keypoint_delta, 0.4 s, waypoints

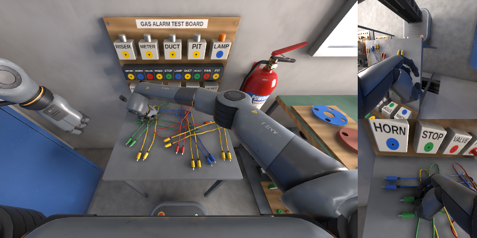R -193 521 442, -38 93 0, 56 23 79, 0, tips 17 36 108, 25 56 108, 6 44 75, -13 40 67. L -372 335 280, -31 72 62, -63 -64 44, 6, tips 17 -30 107, 25 -62 109, 6 -44 75, -13 -40 67. Base. Head 0 50. Camera 1281, 0 76 65, 100 0 0

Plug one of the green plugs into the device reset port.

R495482499497498492502501499t501507497i500493498m500500499r500500498 L499501502500501499500501499t501501500i500500500m500500499r500500499 B500500501
